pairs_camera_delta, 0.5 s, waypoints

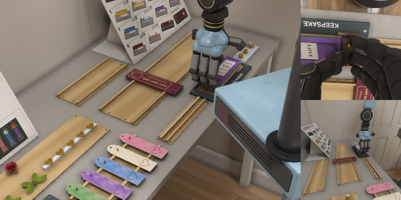R 185 -70 1424, 1 80 59, -53 51 -68, 3, tips 0 -15 176, 30 11 178, 0 11 178, -30 11 178. Camera 853, -1 -80 -60

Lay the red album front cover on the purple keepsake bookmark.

position x=-23 y=-6 z=+3 grip=+22 thumb thumb_x=+0 thumb_y=-12 thumb_z=+0 index index_x=+0 index_y=+14 index_z=-1 middle middle_x=+0 middle_y=+13 middle_z=+0 ring ring_x=+0 ring_y=+13 ring_z=+0
